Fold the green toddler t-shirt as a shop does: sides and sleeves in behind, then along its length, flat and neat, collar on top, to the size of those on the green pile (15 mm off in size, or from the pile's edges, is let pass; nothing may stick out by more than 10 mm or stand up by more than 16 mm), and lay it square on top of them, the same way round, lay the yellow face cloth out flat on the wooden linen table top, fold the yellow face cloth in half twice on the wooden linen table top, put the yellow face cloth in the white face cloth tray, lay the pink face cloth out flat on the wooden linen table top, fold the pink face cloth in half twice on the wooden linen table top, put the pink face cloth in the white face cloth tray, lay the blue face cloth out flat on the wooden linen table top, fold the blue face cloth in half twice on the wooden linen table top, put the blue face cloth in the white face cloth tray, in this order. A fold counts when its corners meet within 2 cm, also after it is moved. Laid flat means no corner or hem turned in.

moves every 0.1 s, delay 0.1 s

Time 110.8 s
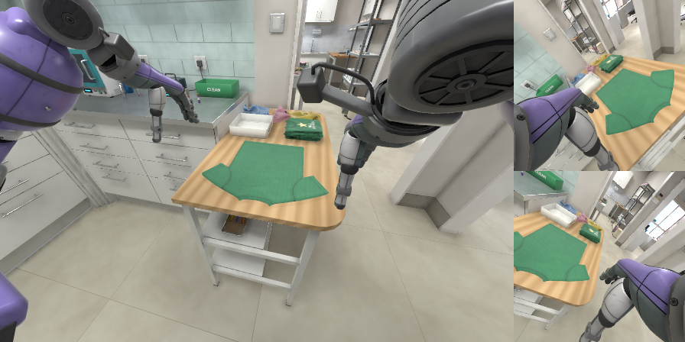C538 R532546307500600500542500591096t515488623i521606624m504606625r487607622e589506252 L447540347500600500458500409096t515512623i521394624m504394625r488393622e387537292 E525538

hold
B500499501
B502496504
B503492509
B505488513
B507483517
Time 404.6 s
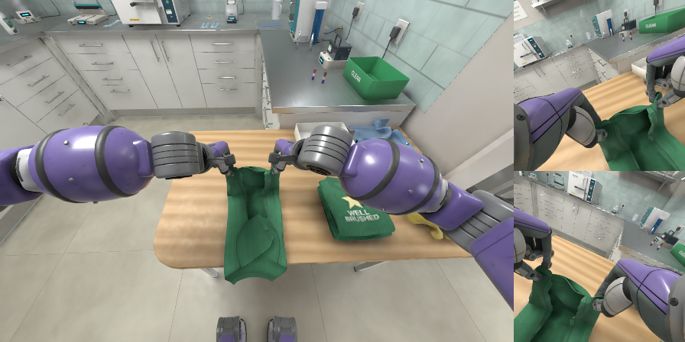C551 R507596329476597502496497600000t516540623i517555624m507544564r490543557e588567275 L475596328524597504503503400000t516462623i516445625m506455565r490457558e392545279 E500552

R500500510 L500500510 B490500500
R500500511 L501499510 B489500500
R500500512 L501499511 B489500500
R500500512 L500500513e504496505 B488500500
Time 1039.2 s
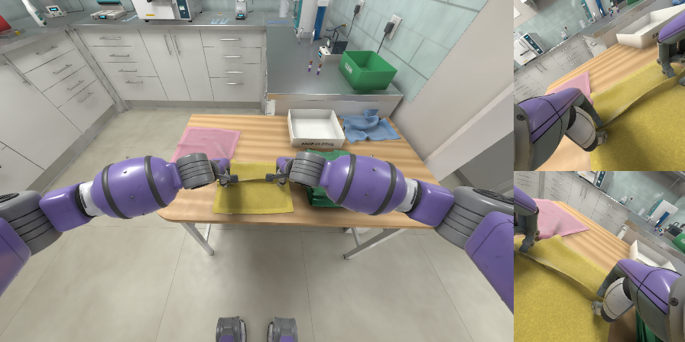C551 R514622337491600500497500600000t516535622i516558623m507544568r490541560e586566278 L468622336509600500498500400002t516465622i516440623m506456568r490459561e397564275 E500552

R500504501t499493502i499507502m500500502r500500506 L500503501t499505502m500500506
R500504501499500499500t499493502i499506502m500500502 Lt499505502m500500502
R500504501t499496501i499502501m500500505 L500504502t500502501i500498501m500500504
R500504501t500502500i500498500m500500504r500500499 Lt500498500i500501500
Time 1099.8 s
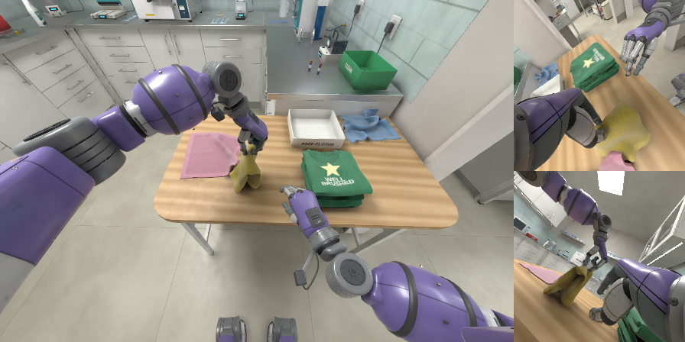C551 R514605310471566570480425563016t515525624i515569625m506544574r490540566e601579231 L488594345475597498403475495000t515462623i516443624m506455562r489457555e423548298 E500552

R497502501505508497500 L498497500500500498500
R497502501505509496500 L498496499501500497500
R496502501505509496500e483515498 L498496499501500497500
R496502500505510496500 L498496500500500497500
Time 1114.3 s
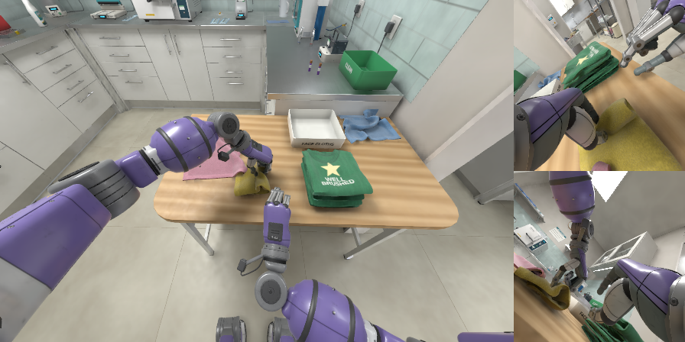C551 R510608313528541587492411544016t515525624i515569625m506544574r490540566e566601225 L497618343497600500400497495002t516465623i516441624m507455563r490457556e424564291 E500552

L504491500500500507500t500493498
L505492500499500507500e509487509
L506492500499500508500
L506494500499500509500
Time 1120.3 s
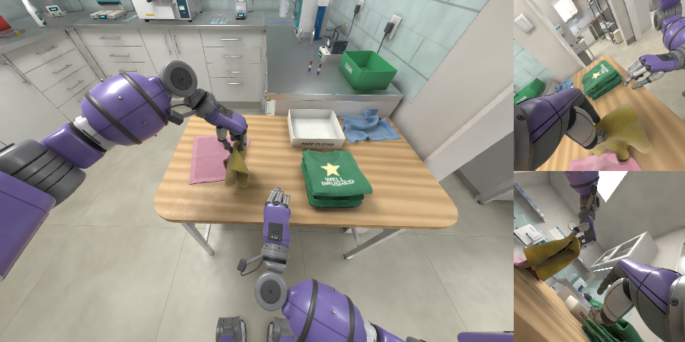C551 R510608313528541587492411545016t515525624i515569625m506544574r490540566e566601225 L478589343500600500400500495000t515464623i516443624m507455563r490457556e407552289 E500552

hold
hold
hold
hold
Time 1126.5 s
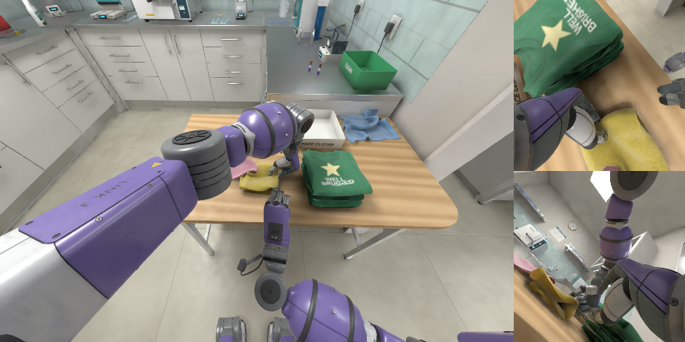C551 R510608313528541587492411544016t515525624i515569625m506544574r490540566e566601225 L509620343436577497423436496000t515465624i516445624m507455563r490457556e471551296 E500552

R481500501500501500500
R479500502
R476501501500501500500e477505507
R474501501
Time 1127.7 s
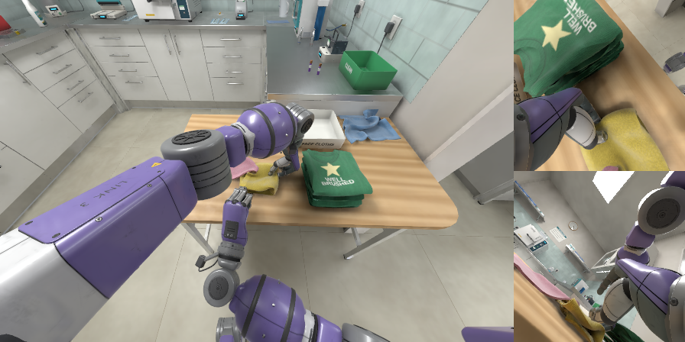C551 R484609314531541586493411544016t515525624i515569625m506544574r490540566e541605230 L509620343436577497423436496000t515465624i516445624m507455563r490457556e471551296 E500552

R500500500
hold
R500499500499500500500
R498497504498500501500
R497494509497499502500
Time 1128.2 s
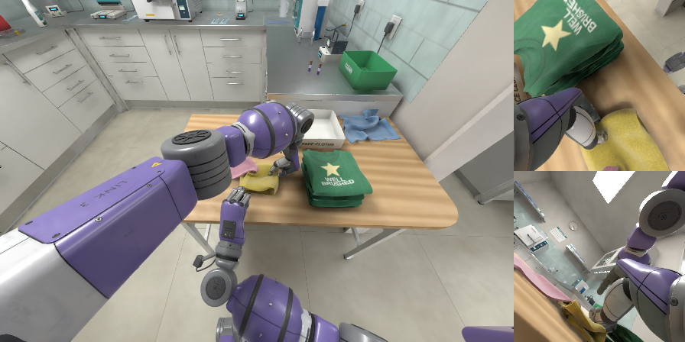C551 R484609314531541586494411545016t515525624i515569625m506544574r490540566e539605230 L509620343436577497423436496000t515465624i516445624m507455563r490457556e471551296 E500552

R496492513496497502500
R495491515496496502500
R495492517495496502500
R495492519494496503500
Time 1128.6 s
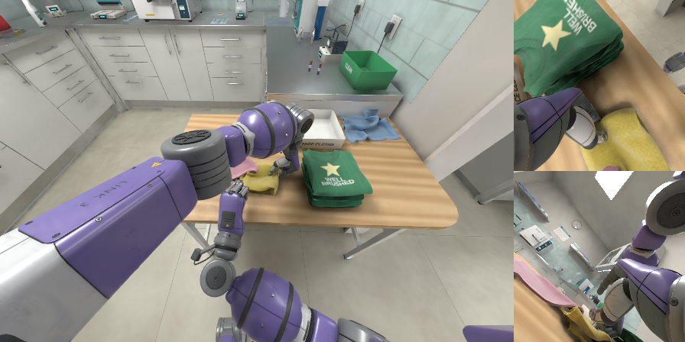C551 R482606319527546585494413549016t515525624i515569625m506544574r490540566e539605232 L509620343436577497423436496000t515465624i516445624m507455563r490457556e471551296 E500552

R495492521494496503500
R495493522494496504500
R496495523493495504500
R498496523493495504500e500498515
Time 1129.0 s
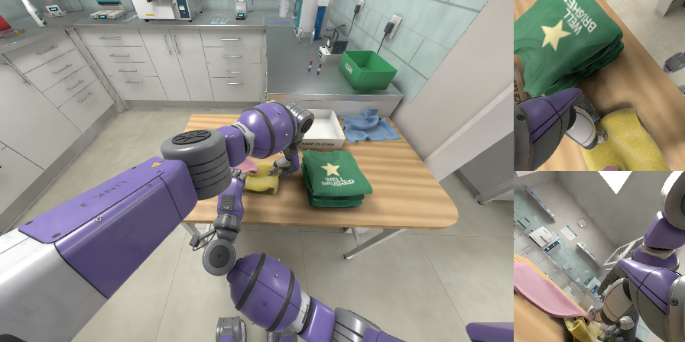C551 R480603327520554582495417556016t515525624i515569625m506544574r490540566e537604236 L509620343436577497423436496000t515465624i516445624m507455563r490457556e471551296 E500552

R499497523493495503500e502498516
R500498524493495504500
R501500523493496504500
R502502522493496505500
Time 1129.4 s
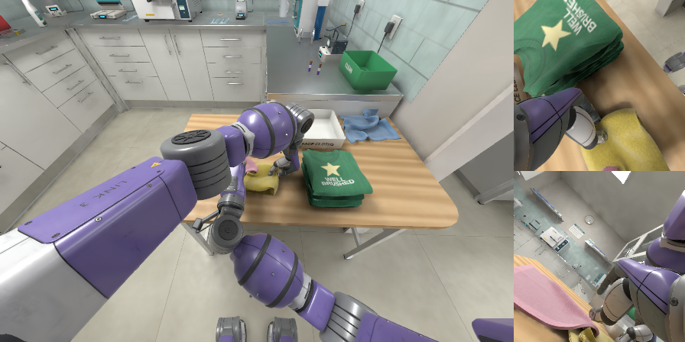C551 R479602336512563577495423564016t515525624i515569625m506544574r490540566e537603242 L509620343436577497423436496000t515465624i516445624m507455563r490457556e471551296 E500552

R502505522494497505500
R503507521494497505500
R502508519495497504500
R503508517495497504500
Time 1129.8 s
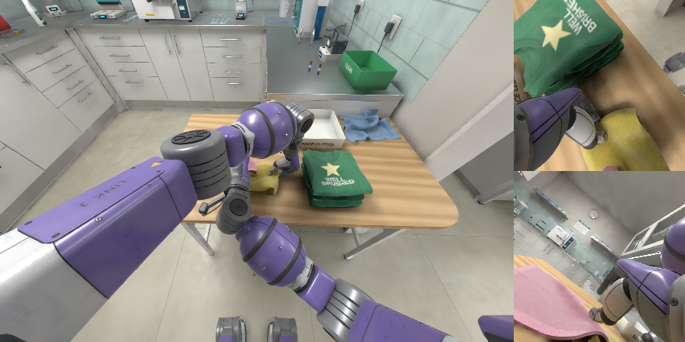C551 R479604345504570571497429570016t515525624i515569625m506544574r490540566e537602247 L509620343436577497423436496000t515465624i516445624m507455563r490457556e471551296 E500552

R503509515496498503500
R503508512497499502500
R502508507498499501500
R501508503
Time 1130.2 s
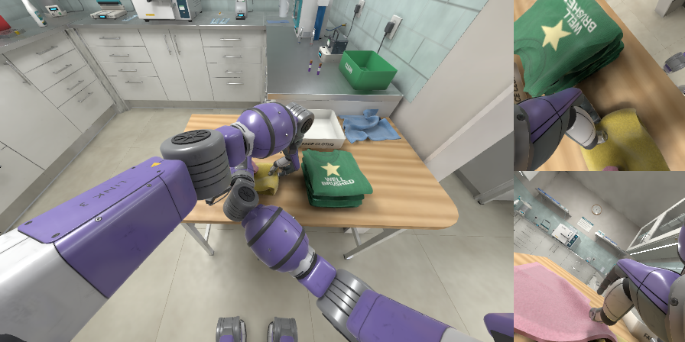C551 R480608351499574567498433574016t515525624i515569625m506544574r490540566e538601251 L509620343436577497423436496000t515465624i516445624m507455563r490457556e471551296 E500552

R500509500
R500508500e502500501
R500508500e502499501
R501509500e502500500
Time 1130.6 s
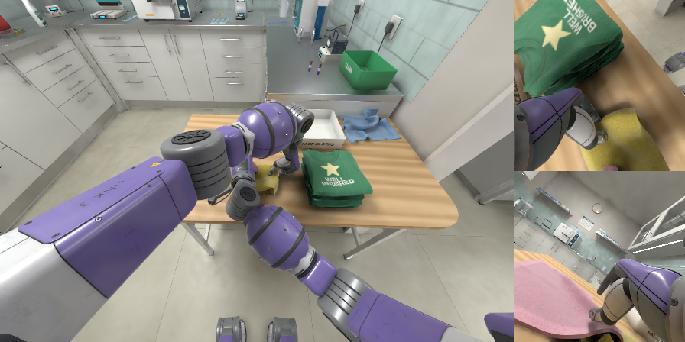C551 R480611352498575566498433575016t515525624i515569625m506544574r490540566e538601251 L509620343436577497423436496000t515465624i516445624m507455563r490457556e471551296 E500552

R500509500
R500509500
R500508500
R500508500
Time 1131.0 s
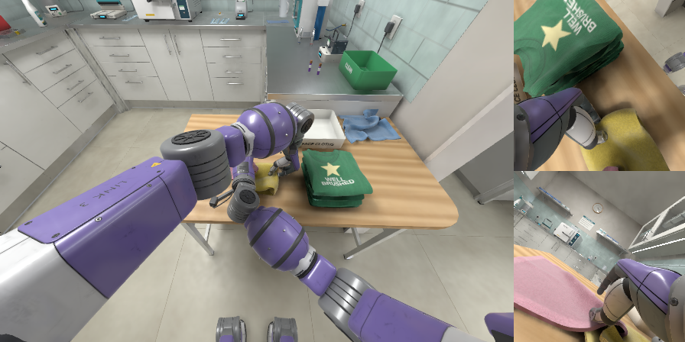C551 R480615352498575567498433575016t515525624i515569625m506544574r490540566e539601251 L509620343436577497423436496000t515465624i516445624m507455563r490457556e471551296 E500552

hold
R500502500
hold
hold
R502501500t501498501
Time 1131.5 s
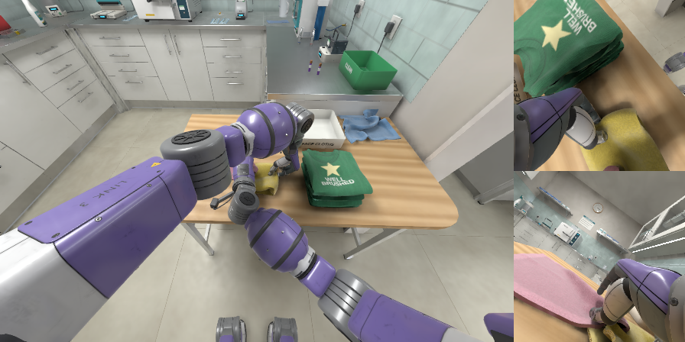C551 R480617352498575567498433575016t514525624i515569625m506544574r490540566e538601251 L509620343436577497423436496000t515465624i516445624m507455563r490457556e471551296 E500552

R504501500
R505501501t501498501
R505501501
R505501500
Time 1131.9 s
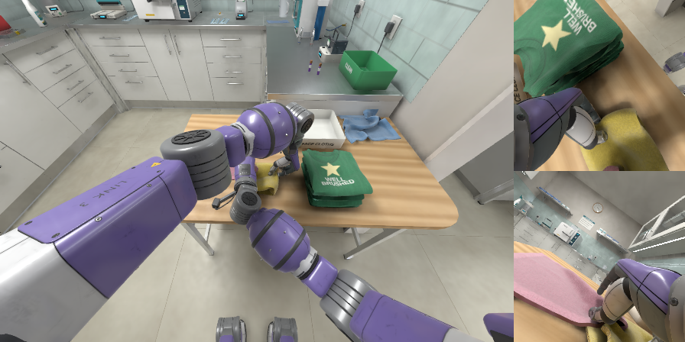C551 R482617352498575567498433575016t516525625i515569625m506544574r490540566e539601251 L509620343436577497423436496000t515465624i516445624m507455563r490457556e471551296 E500552

R505501500
R505501500t499497500
R505501501
hold
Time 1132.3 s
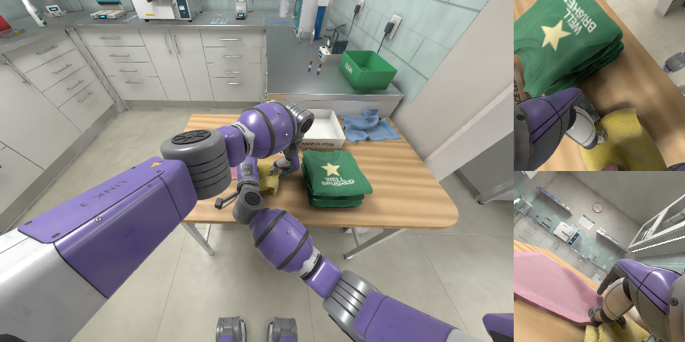C551 R484617352498575567498433575015t516526625i515569625m506544574r490540566e541601250 L509620343436577497423436496000t515465624i516445624m507455563r490457556e471551296 E500552

R501500500t498496500
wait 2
Rt498496500
hold
L499500500
Rt498497501 L499499500i501507498
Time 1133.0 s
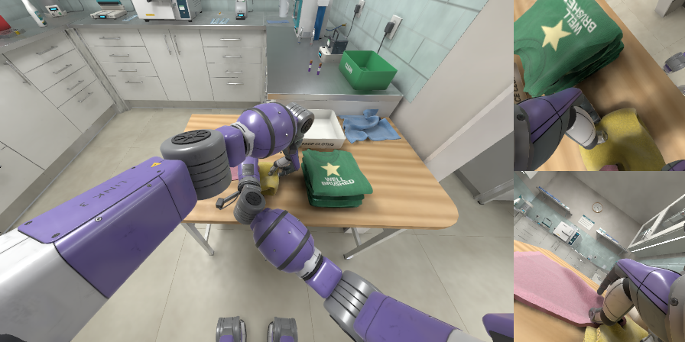C551 R484617352498575567498433575017t515524624i515569625m506544574r490540566e541601250 L509620343436577497423436496000t515465624i516445624m507455563r490457556e471551296 E500552

L498498500t500493498
Rt498497501 L498498500i501506499
L497498500t500495499i500503499m500500502r500501502
L498498500t500500499i500497500m500501504r500503506
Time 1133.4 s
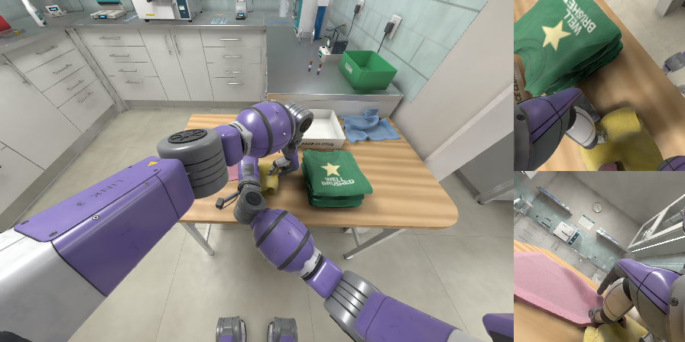C551 R484617352498575567498433575016t515525625i515569625m506544574r490540566e541601250 L509619343436577497423436496000t515465624i516445625m507455563r490457556e469551297 E500552

L498498500t500505501i499491501m499501509r500502506
L498498500t500503501i499494501m500501505r500501506
L497498500t500508501i499491501m500500503r500501505
L498498500t500503500i499497500m500500502
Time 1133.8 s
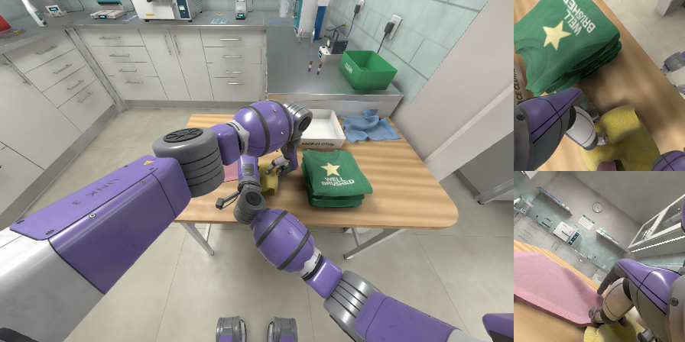C551 R484617352498575567498433575016t515525625i515569625m506544574r490540566e541601250 L508618343436577497423436496008t515470625i515437626m507456570r490460564e467551298 E500552

Rt498496500 L498498500t500506500i500494500r500500502
L498498500t500501500i500499500m500500502
L499497500500500497500t500506500i500494500m500500502e490497504
L500496500500500494500t500502500i500499500
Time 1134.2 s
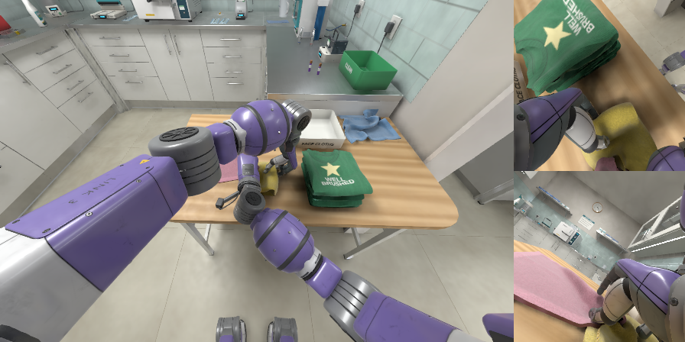C551 R484617352498575567498433575017t515524624i515569625m506544574r490540566e541601250 L507617343436577497423436496015t515474625i515432626m507456573r490460566e466551298 E500552

L499495500500500492500t500507500i500494500
L499496499500500492500t500502500i500499500
L500496499500500492500t500506500i500494500
L500495500500500492500t500505500i500495500
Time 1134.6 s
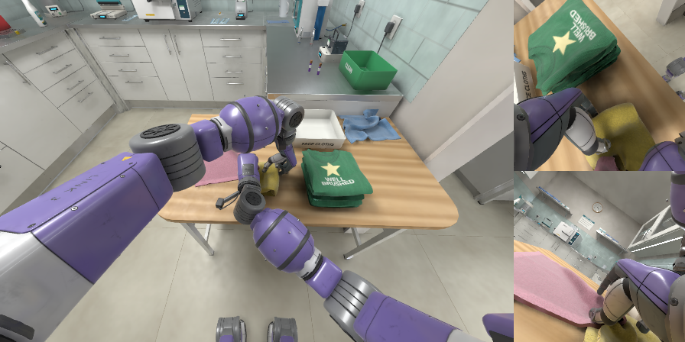C551 R484617352498575567498433575017t515524624i515569625m506544574r490540566e541601250 L507616342445583497417445496022t515479625i515428626m506456574r490460566e459551300 E500552

L500491501501500491500
L499487501501500489500
L499484502500500489500
Rt499497501 L499484502500500489500
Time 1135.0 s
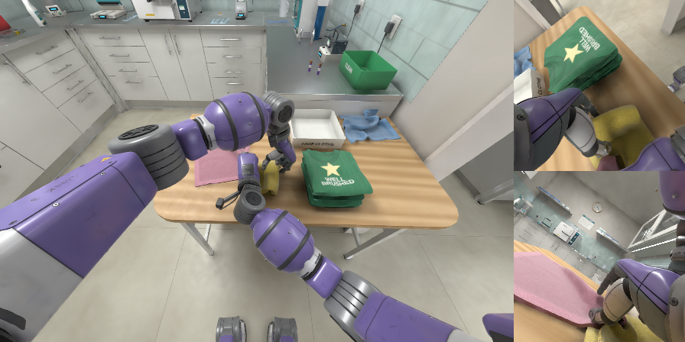C551 R484617352498575567498433575017t515524624i515569625m506544574r490540566e541601250 L508612343457590498410457495029t515483625i515423626m506456574r490460566e450552300 E500552

L500485502500500489500
L499485501500500489500
L499485501500500489500
Rt499497500 L499486501501500490500
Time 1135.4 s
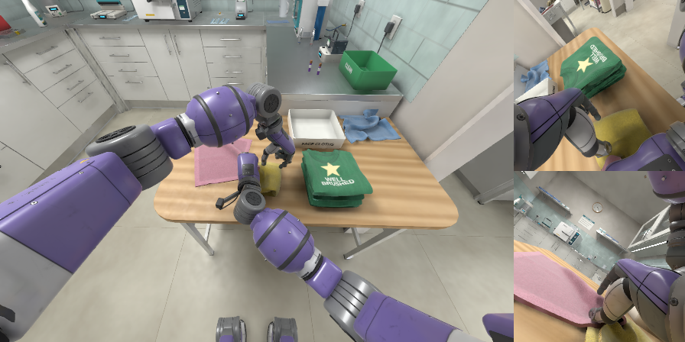C551 R484617352498575567498433575017t515524625i515569625m506544574r490540566e541601250 L508605343471596498404471496029t515483625i515423626m506456574r490460566e442552300 E500552

L500491501501500493500
L500496501
hold
hold
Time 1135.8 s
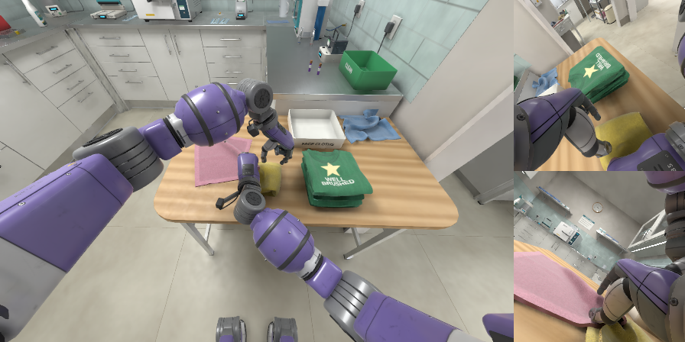C551 R484617352498575566498433575017t515525624i515569625m506544574r490540566e541601250 L508602344479598499402479495029t515484625i515423626m506456574r490460566e438553300 E500552

R500496500
R500492500
R501488500501499501500
R501486500t500499500
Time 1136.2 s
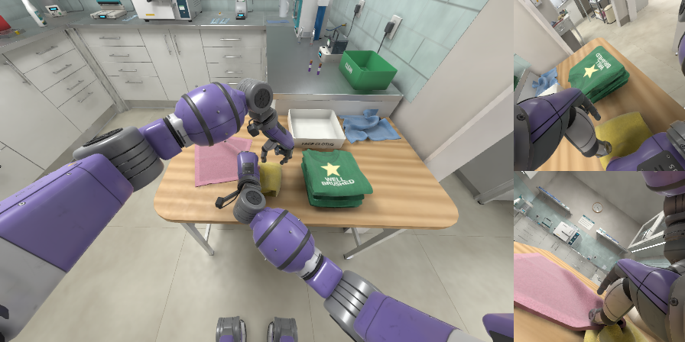C551 R484615352498575566498434575019t514522625i515569625m506544574r490540566e541601250 L508602344479598499402479495029t515484625i515423626m506456574r490460566e438553299 E500552

R500485499t501501500
R499486499t501502500
R499488498501501499500
R499489497502501498500t500502500
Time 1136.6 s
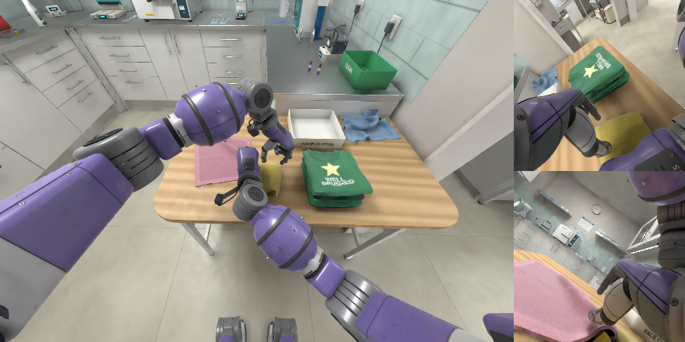C551 R484609351497574567498433574018t515523625i515569625m506544574r490540566e542601250 L508602344479598499402479495029t515484625i515423626m506456574r490460566e438553300 E500552

R498491493504502497500e499500498
R497492489505502497500
R497493485505503497500
R496493482505503496500
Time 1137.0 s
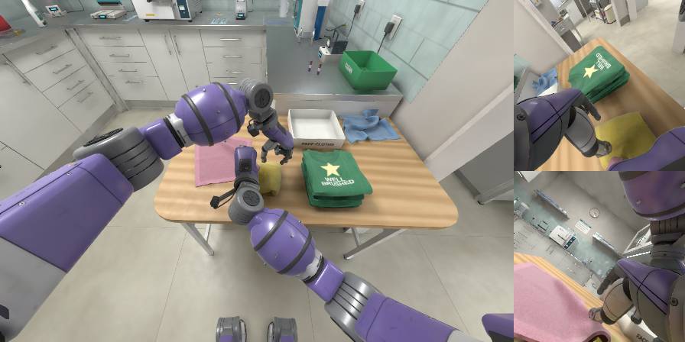C551 R483606348502570571497429570016t515525625i515569625m506544574r490540566e542601249 L508602344479598499402479495029t515484625i515423626m506456574r490460566e438553299 E500552

R496493480505503496500
R495495479505503496500
R496497478506503496500
R495498478506503496500
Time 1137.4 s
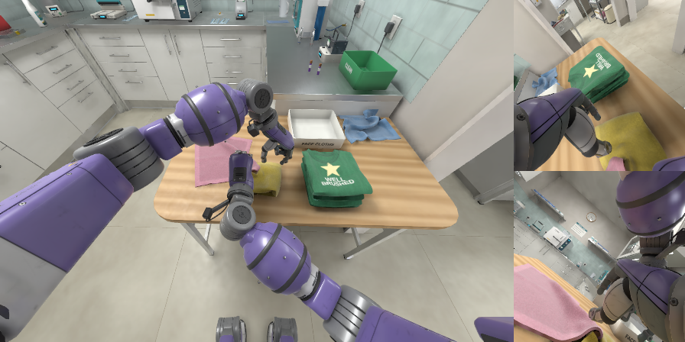C551 R482603340509565576496424565016t515525625i515569625m506544574r490540566e540603244 L508602344479598499402479495029t515484625i515423626m506456574r490460566e438553300 E500552

R496500479506504496500
R496500482505504497500
R497503482505504497500
R498503483505504497500e500501494
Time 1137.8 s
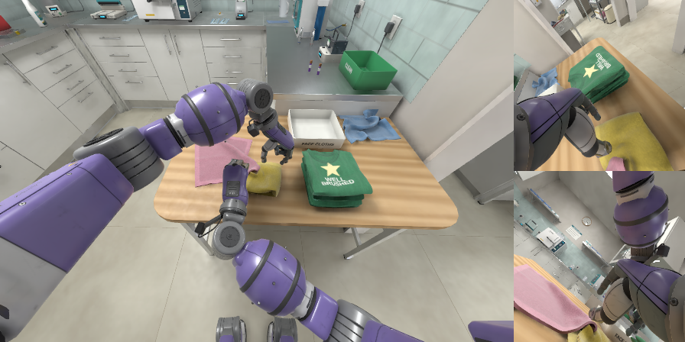C551 R481602332516558580495420559016t515525625i515569625m506544574r490540566e538604238 L508602344479598499402479495029t515484625i515423626m506456574r490460566e438553300 E500552

R498505483506503497500
R499505484505503498500
R499506485505503498500
R499506485505504498500
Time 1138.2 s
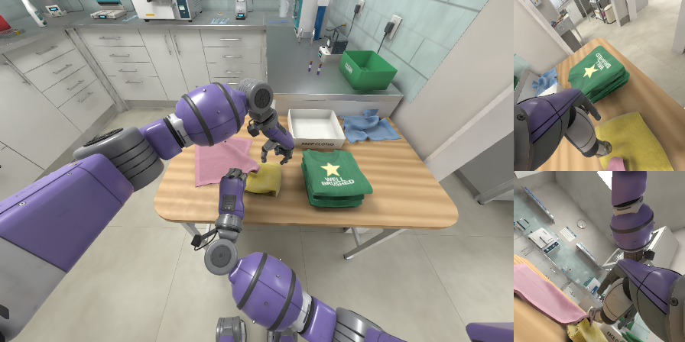C551 R480604325521551583495416553016t515525625i515569625m506544574r490540566e538604235 L508602344479598499402479495029t515484625i515423626m506456574r490460566e438553299 E500552

R500507486504504497500
R500508487504503498500
R500508489504503498500
R500508489503502498500
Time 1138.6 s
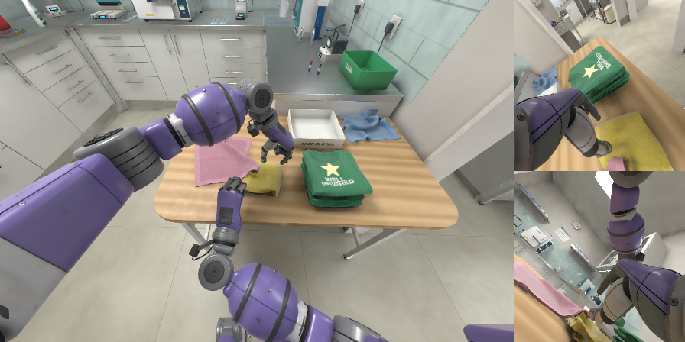C551 R480607320527545585495412548016t515525625i515569625m506544574r490540566e537604233 L508602344479598499402479495029t515484625i515423626m506456574r490460566e438553300 E500552

R500506490503502498500
R501505492
R500503496501501500500
hold
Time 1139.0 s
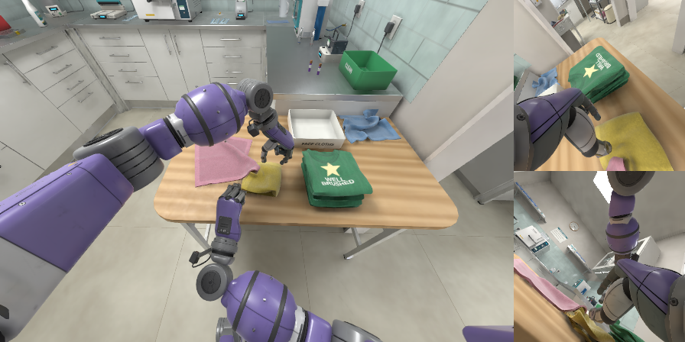C551 R481609316530541586494411545016t515525625i515569625m506544574r490540566e537604231 L508602344479598499402479495029t515484625i515423626m506456574r490460566e438553300 E500552

hold
R502496494497499500500t500499500i500502501 L497494501500498499500
R504491488494498501500t500497500i500503501 L494487501500495497500t500499500i500501500
R505488487492498502500i500503500 L490481502500493495500
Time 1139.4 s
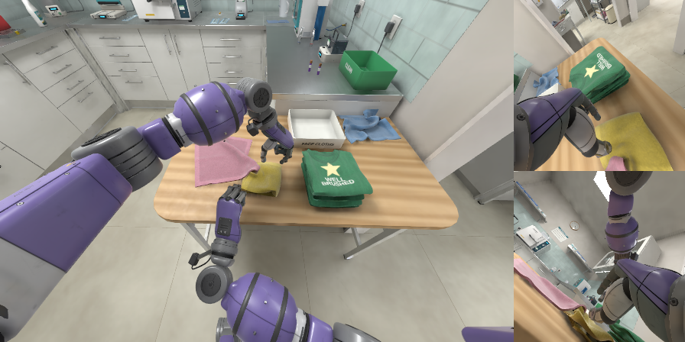C551 R481608314529544585494412547018t515524625i515570626m506544574r490540566e537605230 L507601344480598499402480494029t515483625i515423626m506456574r490460566e437553299 E500552

R506488491491499503500 L488480502500493494500t500498500
R507488497490501504500t500498500i500503500 L485480503501492494500i500502500e476494497
R508489501488503505500i500502500 L483481503501491494500i500501500
R507488503487504506500t500496500i500503500 L480483503501490494500t500495499i500505499r500500499
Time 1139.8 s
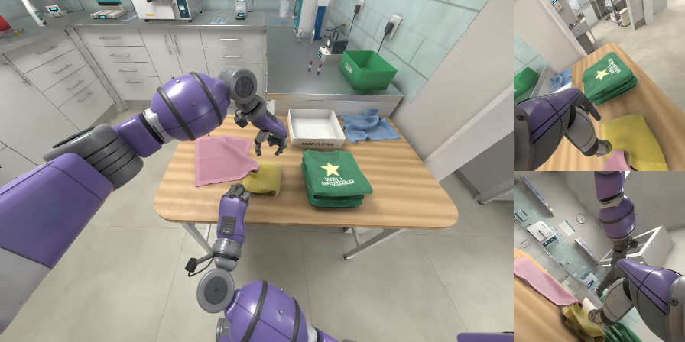C551 R483604312526556579498419558022t515521625i515573626m506544574r490540566e539605224 L503593345488599498402488483027t515482625i515424626m506456574r490460566e429552299 E500552

R508488504487504506500t501498500i500501500 L478487504501490493500t500498500i500502500r499500500
R508489506486505506500t501495500i500504500e487499505 L474490503502489493500t500496499i500504499r499500500
R508492507486505506500t500498500i500502500e489500515 L470493502502488494500t500499500i500501500r500500501
R508494508486507506500t500495500i500505500e489499520 L465494501502487495500t500497500i500503500r501500500
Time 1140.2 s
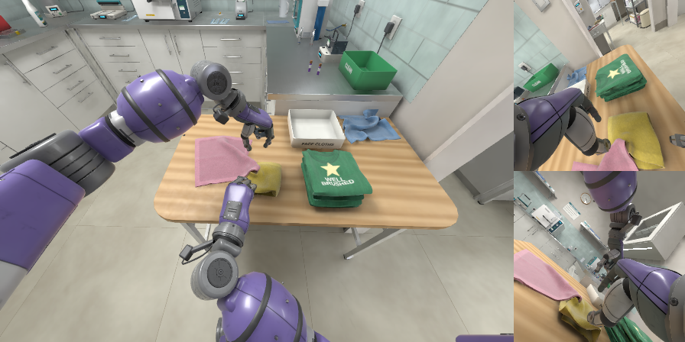C551 R487600313525572564509432573027t515517625i515576625m506544574r490540566e534604223 L493588346498600500405498468021t515478624i515428625m506456574r489460566e417552295 E500552

R508496507487508507500t500498500i500502500e487498521 L463495499502486495500t500500501i500500501
R508497507488510508500t500496500i500504500e487497521 L460496497503486495500t500498500i500502500
R508498508489511509500t500498500i500502500e487496522 L457497496503486495500t500493499i500507499m500500498r500500498
R507499508490512508500t500496500i500504500e487495523 L458497496503487495500t500498500i500503500m500501500r499500500
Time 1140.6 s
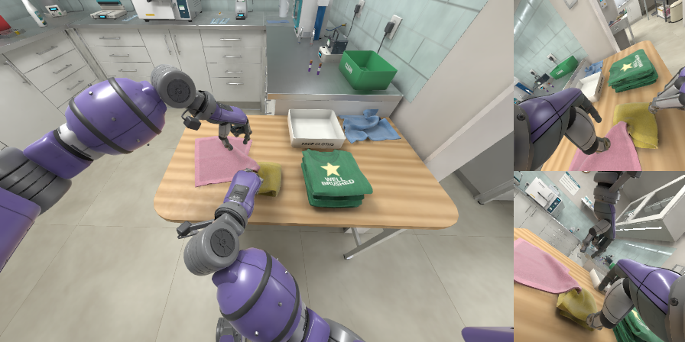C551 R490599315523585547524448582033t515514625i515580625m506544574r490540566e529604231 L478585346505600504414506450019t515476624i515430625m506456574r490460566e402553286 E500552

R508500508490512508500t500498500i500502500e488494524 L458499496502487495500t500495499i500505499m500500499r500500499
R508500508490512508500t500496500i500504500e490494524 L460501496502487496500t500502500i500498500m500500502r500500501
R507500508490512508500i500502500e492493524 L462501496502486497500t500501500i500499500
R507501508491511508500t500496500i500503500e493493524 L464502495502487497500r500500501
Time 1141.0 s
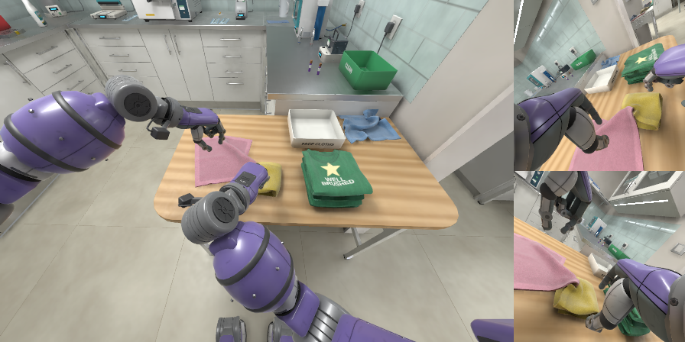C551 R493599318519593531543464582038t515510625i515584626m506544574r490540566e525601241 L461585344510599509425513435014t515473624i516433625m507456574r490460565e389552273 E500552

R507501509491511508500i500503500e495493524 L464504494502487498500t500500501i499500501
R507502509492510507500t500497500i500503500e497493523 L466506494502488499500t500497500i500502500m500500499
R506501508492509506500t500497500i500503500e497492520 L469506494502489499500t500499500i500501500m499500500
R505502508493509506500e493493512 L471507493501490499500i500501500
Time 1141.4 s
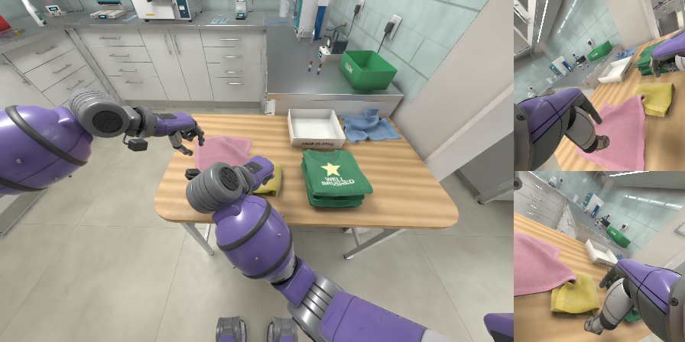C551 R496600321513598517559479578044t515507625i515587626m506544574r490540566e523599250 L447586342511598514438517423013t515473624i515433625m507456574r490460566e380549262 E500552

R504502507494508506500i500502500e487494505 L475506494501491499500
R504503506494507505500e486495501 L478506495501492499500
R504502505495505504500e488495501 L481506495501493499500i500501500
R502501504498503502500e493497500 L489504497501496499500
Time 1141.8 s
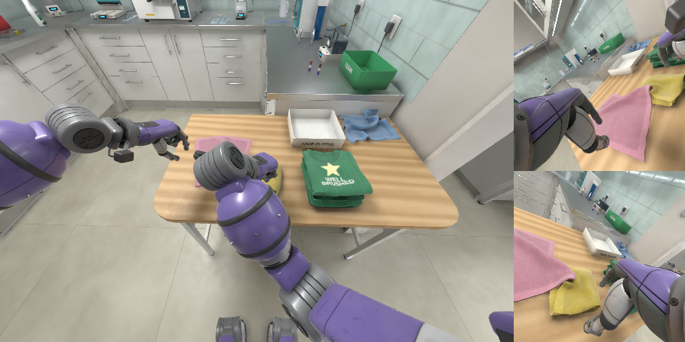C551 R497601323506600506568491573047t515505625i515589626m506544574r490540566e519596253 L437589340510598517449520416014t515473624i515433626m506456574r490460566e375546253 E500552

L496502499
hold
hold
B501500500
B510500500
